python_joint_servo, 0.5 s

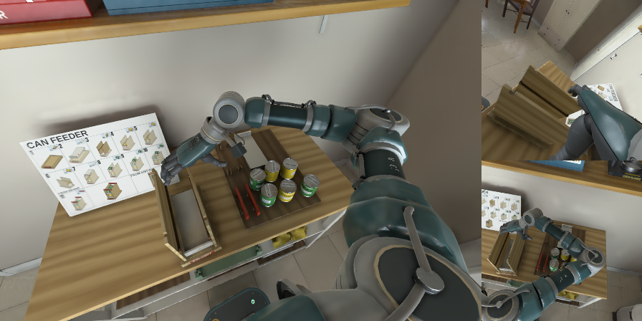R joints 75 54 -76 115 100 -59 -33, 454 -50 1081, 6 5 -100, 4 100 5, 96, tips 15 -36 107, 21 130 107, 4 131 109, -12 131 104, -31 124 84. Torso joints 800. Base. Head -25 50. Camera 124 -34 1517, 57 -27 -77, -43 -90 0
arm.servo_j([1.300, 0.936, -1.327, 2.001, 1.744, -1.030, -0.582])
arm.gripper.move(0.096)
arm.move_thumb(0.015, -0.036, 0.107)
arm.move_index(0.021, 0.130, 0.107)
arm.move_middle(0.004, 0.131, 0.109)
arm.move_ring(-0.012, 0.131, 0.104)
arm.move_little(-0.031, 0.124, 0.084)
torso.move(0.800)
base.move(0.000, 0.000, 0.000)
head.move(-0.443, 0.879)

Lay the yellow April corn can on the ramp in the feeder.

arm.servo_j([1.299, 0.943, -1.325, 2.004, 1.747, -1.028, -0.586])
arm.move_little(-0.031, 0.125, 0.083)
base.move(-0.031, -0.068, 0.000)
